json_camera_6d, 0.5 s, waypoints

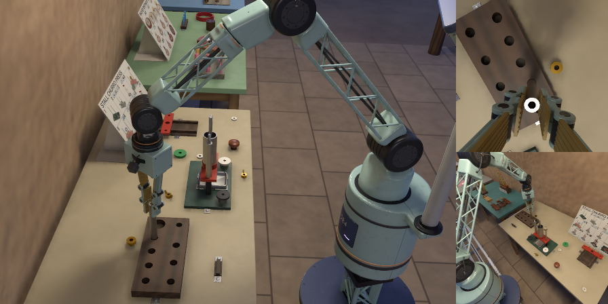R -239 173 1527, -4 82 57, -81 -36 47, 21. Base. Camera 1185, 4 -82 -57
{"arm": {"position": [-0.239, 0.173, 1.527], "rotation": [-0.591, 0.441, -0.675, -0.806, -0.364, 0.468], "gripper": 0.021}, "base": [0.000, 0.000, 0.000]}

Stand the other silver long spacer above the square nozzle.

{"arm": {"position": [-0.177, -0.019, 1.546], "rotation": [-0.591, 0.443, -0.674, -0.806, -0.362, 0.469], "gripper": 0.000}, "base": [0.000, 0.000, 0.000]}
